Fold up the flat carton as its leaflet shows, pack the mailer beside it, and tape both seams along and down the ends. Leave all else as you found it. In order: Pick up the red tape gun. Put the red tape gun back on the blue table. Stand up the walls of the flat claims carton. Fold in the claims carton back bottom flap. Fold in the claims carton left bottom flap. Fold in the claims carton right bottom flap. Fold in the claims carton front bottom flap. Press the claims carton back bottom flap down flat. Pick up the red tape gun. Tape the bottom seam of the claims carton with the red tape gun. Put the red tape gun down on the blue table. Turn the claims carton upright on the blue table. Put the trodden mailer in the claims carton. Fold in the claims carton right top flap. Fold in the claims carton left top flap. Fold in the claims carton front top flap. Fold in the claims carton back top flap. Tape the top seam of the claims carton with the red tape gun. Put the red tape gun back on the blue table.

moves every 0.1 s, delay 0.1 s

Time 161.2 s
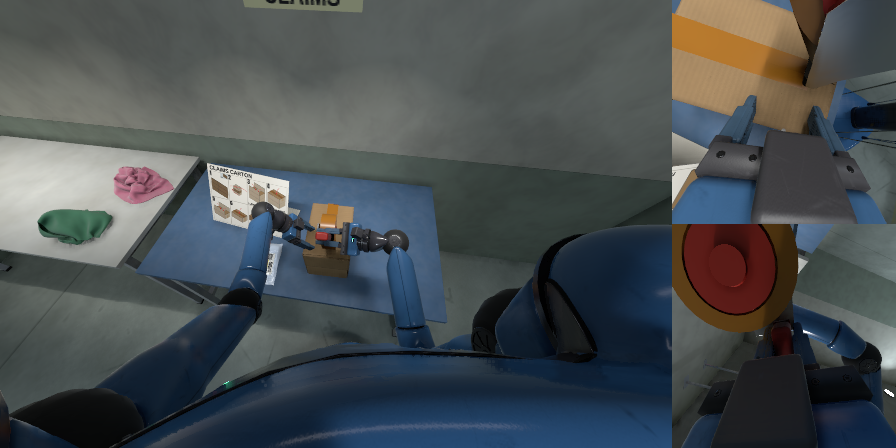C556 R487649337405522522491549413026e552652246 L478694360563578503503501400075e444638280 E488556

hold
hold
R499503496503500500500 L500504503500500500500
R498506488506500499500 L500506503
R498507484506500499500 L500508502
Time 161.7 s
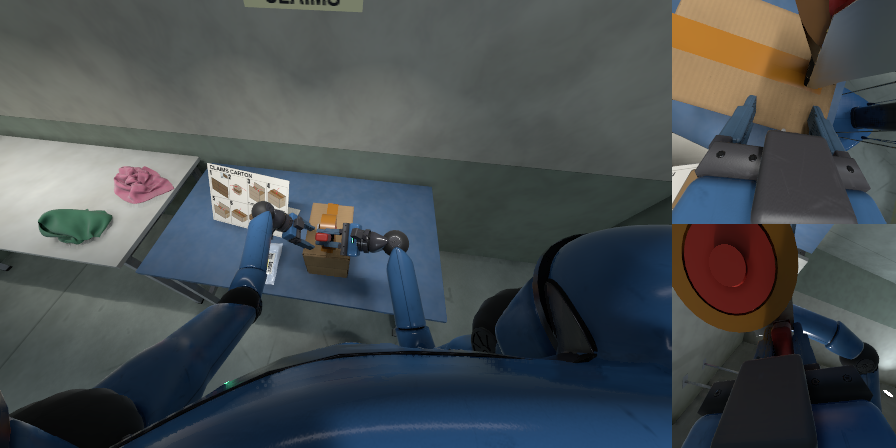C556 R487650335405521523491551415026e553652244 L478693360563577502503500400074e444638281 E488556

R498508482505500500500 L500510500
R498508482505500500500
R498509484505500499500
R497509485504500499500
R497509484504500500500
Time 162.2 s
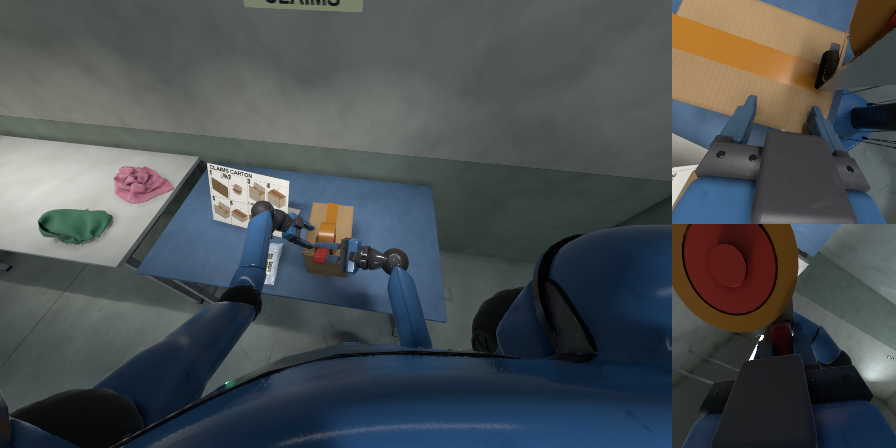C556 R486653325406519526492564424026e555650232 L478694361564577502503500400074e444637281 E488556

R498510483504500500500
R498510483504499499500
R497510483504499499500
R497511483505500500500
R498511483506500500500
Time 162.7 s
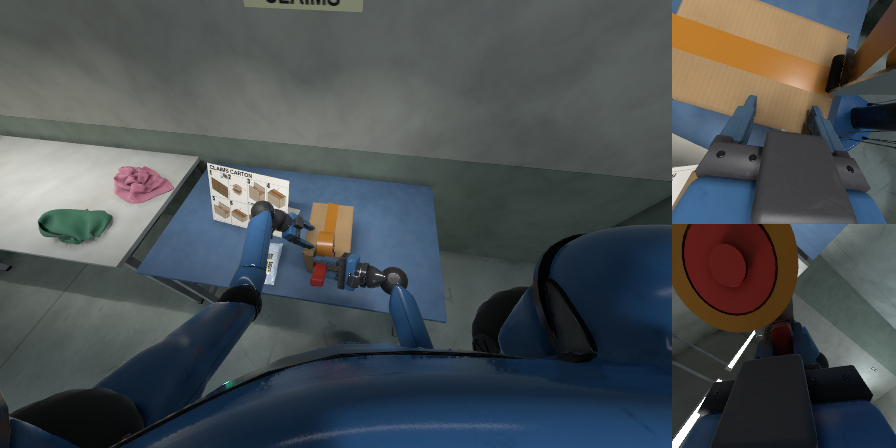C556 R485657315406517529493574434026e560647221 L478694361564577502503500400074e444637281 E488556

R498512483505500499500
R498513485506500499500
R498512487509500499500
R498513488510500499500
R498514489511499499500
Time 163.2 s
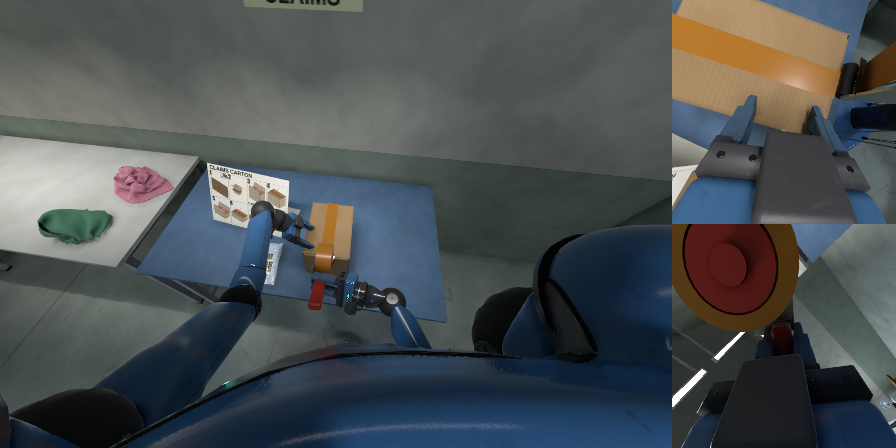C556 R484663305406514531494583445026e567642213 L478694361564577502503500400074e444637281 E488556

R498516490511499499500
R498517490511500499500
R498517491511500499500
R499516492510500499500
R500510496507500499500
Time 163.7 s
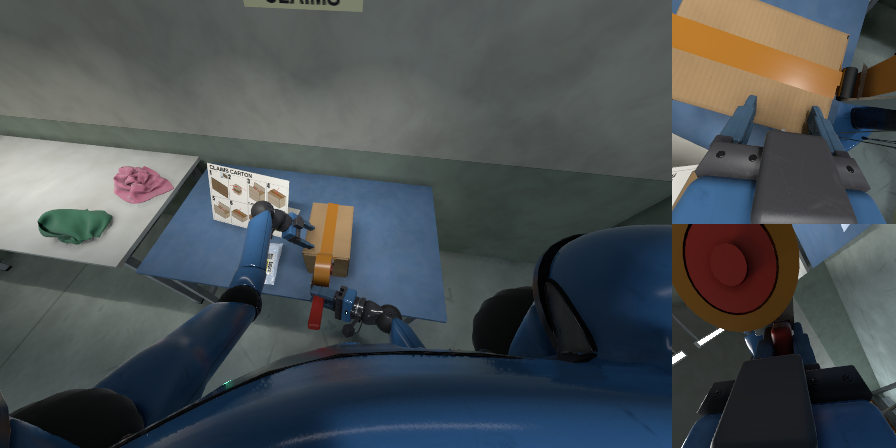C556 R483672298406509533496593463026e573640212 L478694361564577502503500400074e444637281 E488556

R500504499
hold
R499499502
R499499503
R500500506
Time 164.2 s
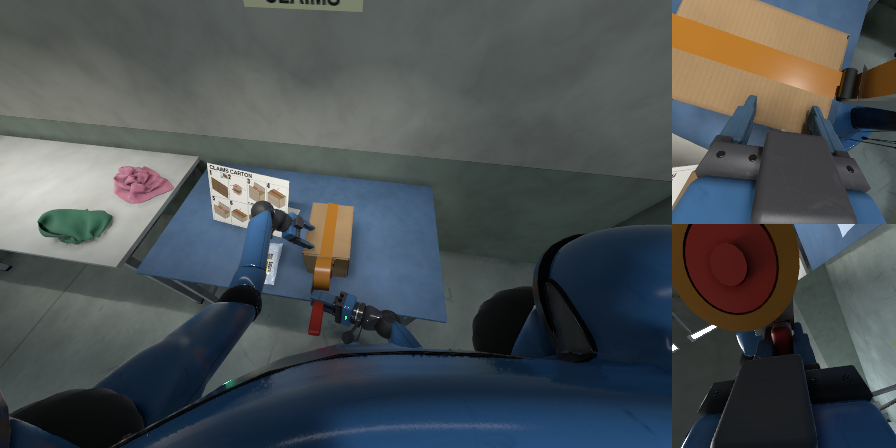C556 R483675296406508534496595468026e574640213 L478694361564577502503500400074e444637281 E488556

R501500510
R501500511
R501500512
R500503511
R500507509
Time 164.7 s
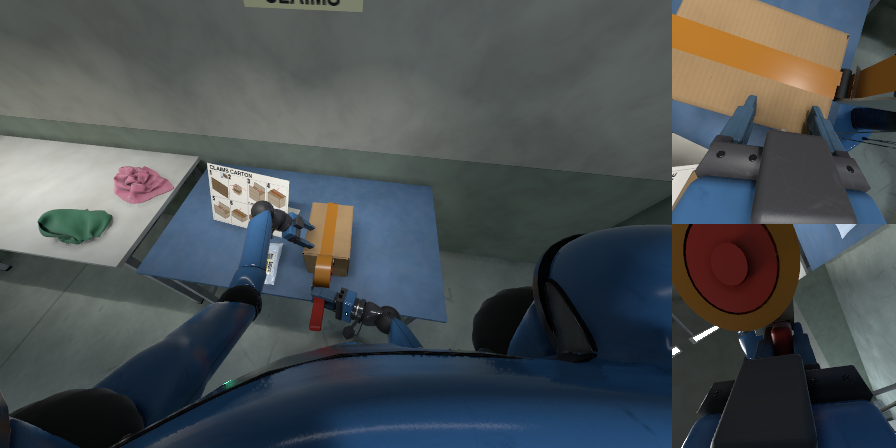C556 R483675300406508533496594466027e571641213 L478694361564577503504501400074e444637281 E488556

R500509507
R500509507
R500510507
R499509507
R499505506
